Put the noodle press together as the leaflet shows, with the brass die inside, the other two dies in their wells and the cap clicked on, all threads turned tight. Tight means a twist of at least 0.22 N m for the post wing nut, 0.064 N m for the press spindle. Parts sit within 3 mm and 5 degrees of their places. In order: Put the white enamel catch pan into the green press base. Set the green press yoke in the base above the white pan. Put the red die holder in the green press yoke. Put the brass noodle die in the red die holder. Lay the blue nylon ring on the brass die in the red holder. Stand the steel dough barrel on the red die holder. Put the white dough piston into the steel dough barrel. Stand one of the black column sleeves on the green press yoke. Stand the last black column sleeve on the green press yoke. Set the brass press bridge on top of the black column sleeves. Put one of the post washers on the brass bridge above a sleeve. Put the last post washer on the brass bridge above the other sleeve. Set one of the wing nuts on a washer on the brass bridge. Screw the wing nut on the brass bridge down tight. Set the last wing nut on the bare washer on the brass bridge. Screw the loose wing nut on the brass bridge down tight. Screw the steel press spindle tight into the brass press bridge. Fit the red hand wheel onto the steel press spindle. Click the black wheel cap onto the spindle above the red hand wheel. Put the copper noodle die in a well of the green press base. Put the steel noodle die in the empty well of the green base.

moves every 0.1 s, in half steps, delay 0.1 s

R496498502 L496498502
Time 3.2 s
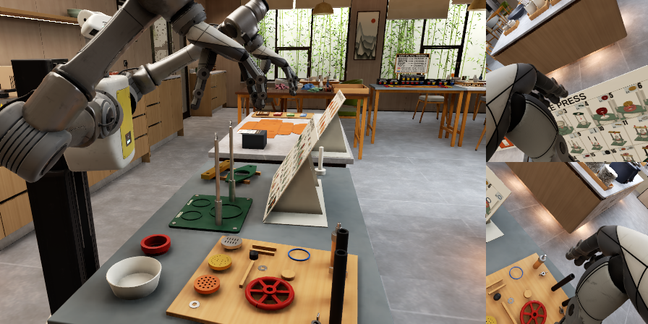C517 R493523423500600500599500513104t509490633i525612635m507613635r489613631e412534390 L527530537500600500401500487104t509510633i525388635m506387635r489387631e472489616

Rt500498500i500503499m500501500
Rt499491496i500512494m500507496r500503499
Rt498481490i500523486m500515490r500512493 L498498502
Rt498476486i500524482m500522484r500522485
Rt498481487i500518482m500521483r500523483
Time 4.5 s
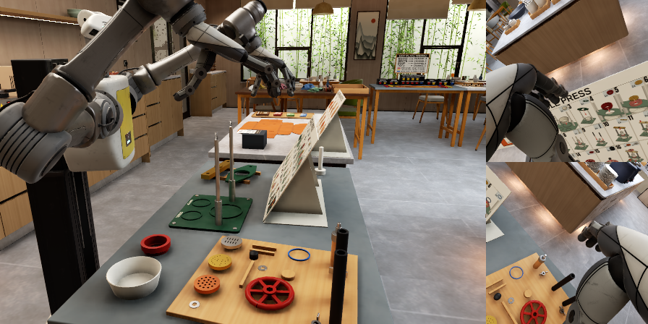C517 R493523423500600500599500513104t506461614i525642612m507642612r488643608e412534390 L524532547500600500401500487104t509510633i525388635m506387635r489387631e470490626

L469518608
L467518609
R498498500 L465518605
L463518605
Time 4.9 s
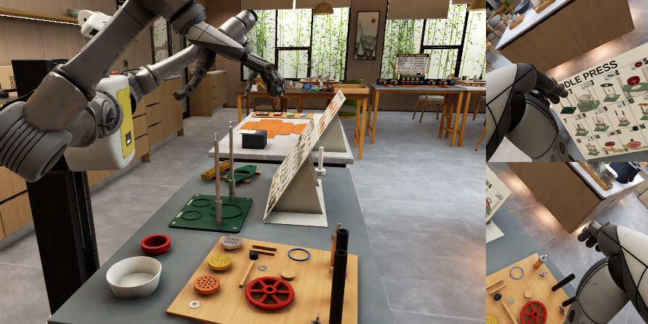C517 R493523423500600500599500513104t506461614i525642612m507642612r488643608e412534390 L517537572501600500401501487104t509510633i525388635m506387635r489387631e462493648

L463518607
L463516609
L461510607
L457508607
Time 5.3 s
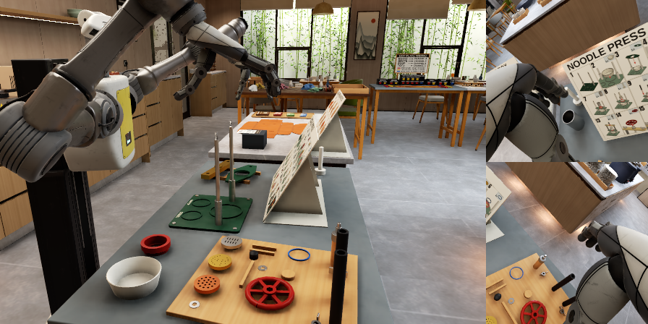C517 R493523424500600500599500513104t506461614i525642612m507642612r488643608e412534390 L510540592501600500401501487104t509510633i525388635m506387635r489387631e448497668

L461504597
L467502580
L478500552
L490500523
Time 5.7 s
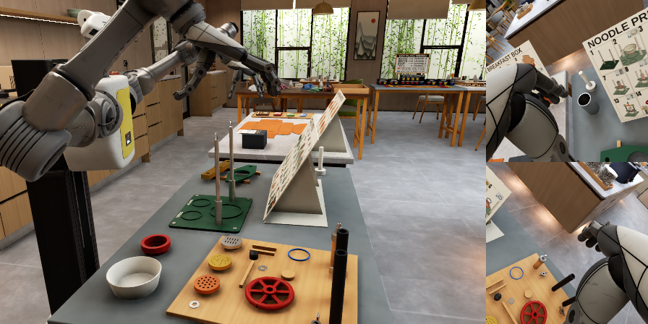C517 R493523424500600500599500513104t506461614i525642612m507642612r488643608e412534390 L503541610500600500401500487104t509510633i525388635m506387635r489387631e433501680

hold
hold
hold
hold
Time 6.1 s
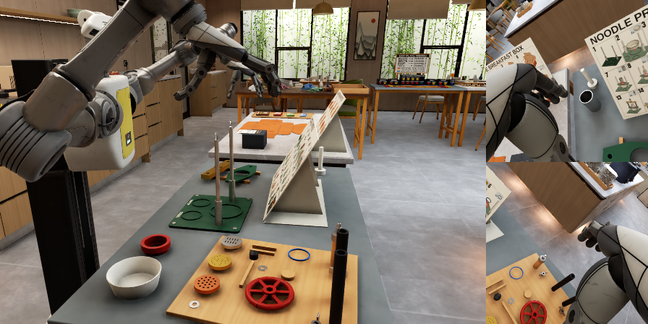C517 R493523423500600500599500513104t506461614i525642612m507642612r488643608e412534390 L503541610500600500401500487104t509510633i525388635m506387635r489387631e433501681

L496498502
L496496502
L496496502
L496498502
hold
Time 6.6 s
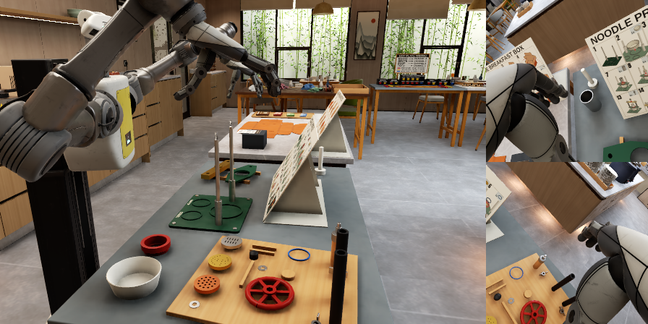C517 R493523423500600500599500513104t506461614i525642612m507642612r488643608e412534390 L503540610500600500401500487104t509510633i525388635m506387635r489387631e432500681

hold
hold
B496504500
B490512500
B484520500
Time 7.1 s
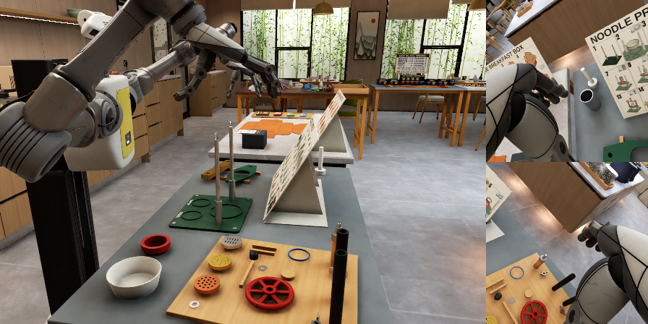C517 R491524425499600501599501513104t506461614i525642612m507642612r488643608e410534392 L502541611499600501401500487104t509510633i525388635m506387635r489387631e430500683

B478527500
B472533500
B467539499
B463544499
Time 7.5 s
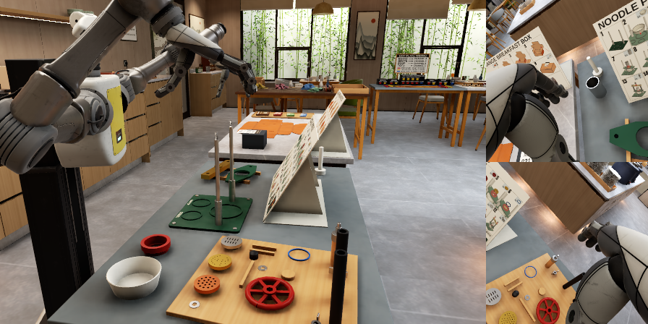C517 R477523438500600500599500513104t506461614i525642612m507642612r488643608e397534405 L488540624500600500401500487104t509510633i525388635m506387635r489387631e417500695

B460547500
B457550500
B456552499
B456553499
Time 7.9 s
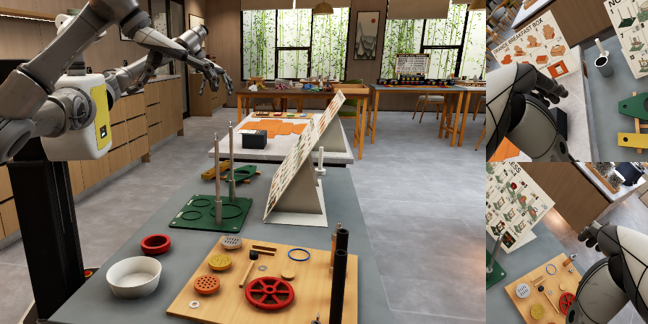C517 R456523456500600500599500513104t506461614i525642612m507642612r488643608e376534423 L467540642500600500401500487104t509510633i525388635m506387635r489387631e396500714

B456552500
B458550500
B461546500
B465542500
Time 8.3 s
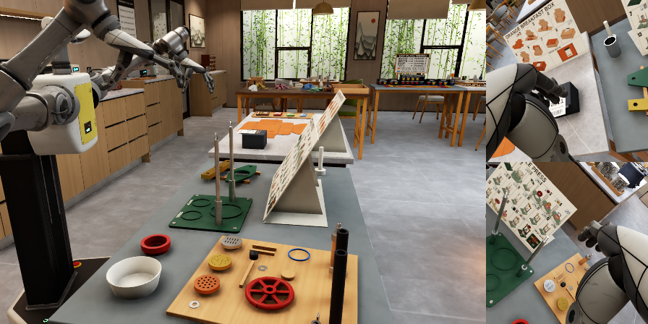C517 R433523477500600500599500513104t506461614i525642612m507642612r488643608e355534442 L444540664500600500401500487104t509510633i525388635m506387635r489387631e376501732

B469536500
B474530499
B480523499
B487516500
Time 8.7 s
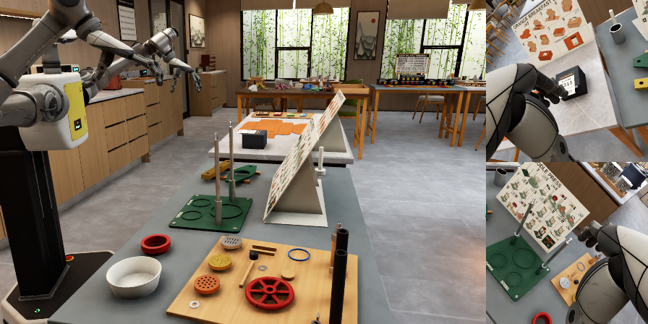C517 R421523488500600500599500513104t506461614i525642612m507642612r488643608e341534454 L432540674500600500401500487104t509510633i525388635m506387635r489387631e363501744

B493508500
hold
hold
hold
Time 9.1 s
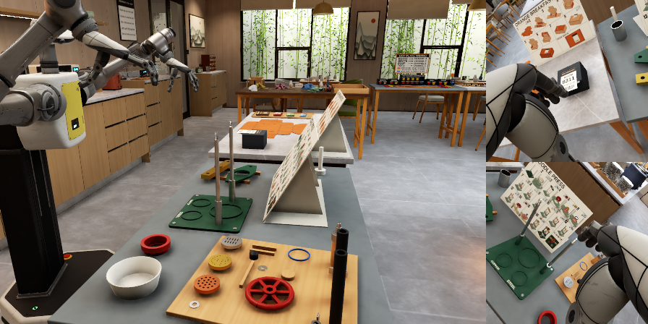C517 R420523488500600500599500513104t506461614i525642612m507642612r488643608e339534456 L431541674500600500401500487104t509510633i525388635m506387635r489387631e361501746

hold
hold
hold
hold
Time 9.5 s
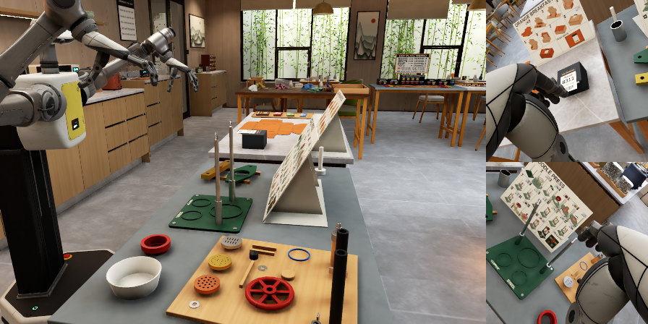C517 R420523489500600500599500513104t506461614i525642612m507642612r488643608e339534456 L431540675500600500401500487104t509510633i525388635m506387635r489387631e361500746

R500502498
R507520479t500502502i500496504m500496504r500496504
R513542459t501506504i500493507m500493507r500492507
R520562440t501508507i500490509m500490509r500490509
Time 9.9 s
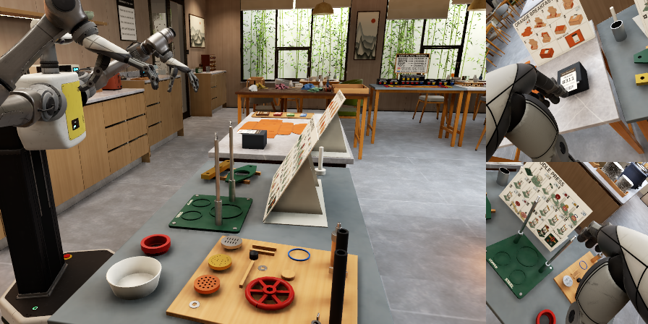C517 R422528484500600500599500513104t506463616i525638616m507639616r489639612e339538455 L431540675500600500401500487104t509510633i525388635m506387635r489387631e361501746

R523572432t501511509i500489509m500490509r500489509
R523576428t501512508i500489509m500489509r500489509
R521576428t500505504i500495504m500495504r500496504
R519576427t500501501i500496503m500496503r500496503
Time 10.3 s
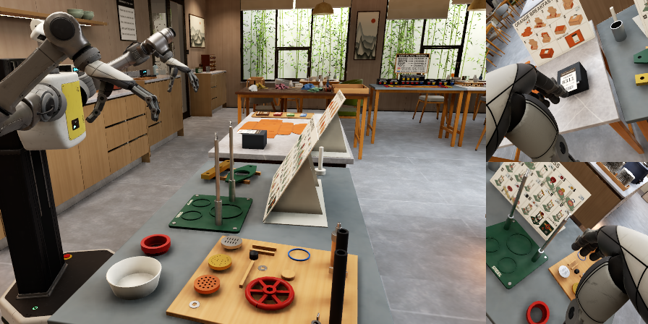C517 R427544468499600501599501513104t507475626i525626626m507626627r489627623e336550456 L431540675500600500401500487104t509510633i525388635m506387635r489387631e361500746

R517574425
R515574425t500500499
R513576425t501503500
R515576425t500504502i500497502m500498501
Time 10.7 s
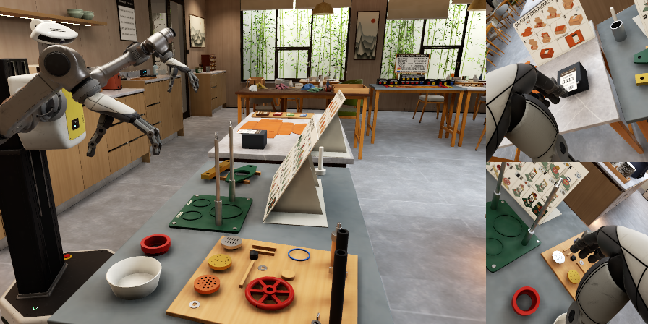C517 R431561452499600501599501513104t507476626i525624628m507625628r489625624e334558457 L431540675500600500401500487104t509510633i525388635m506387635r489387631e361501746

R517576427t500501500i501500500m500499500e500518504
R517578429498500498500t500501500i500501500
R519578429m500501500
R521580430
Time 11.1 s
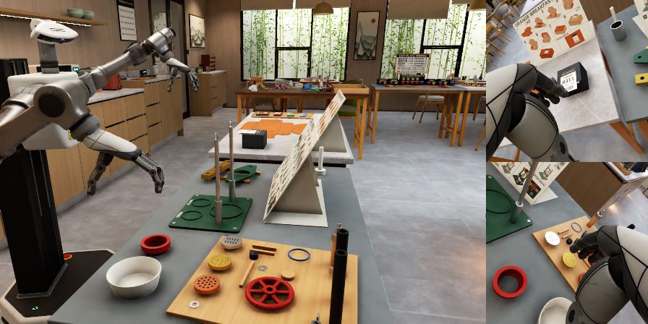C517 R436581434499600501599501513104t507479627i525625628m507625628r489625624e336562458 L431540675500600500401500487104t509510633i525388635m506387635r489387631e361500746

R521578432
R520578434
R518576439
R513562457
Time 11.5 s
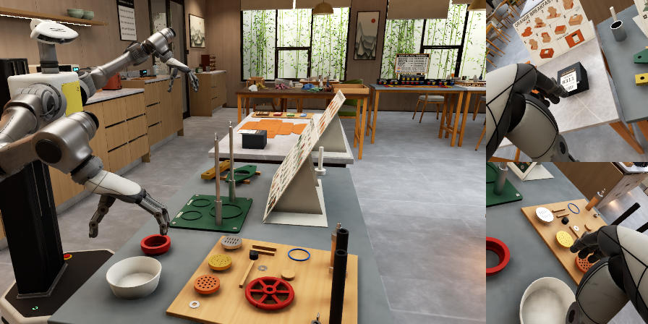C517 R440599420499600501599501513104t508479627i525625628m507625628r489625624e343565460 L431540675500600500401500487104t509510633i525388635m506387635r489387631e361500746

R508542475
R503520490
hold
hold
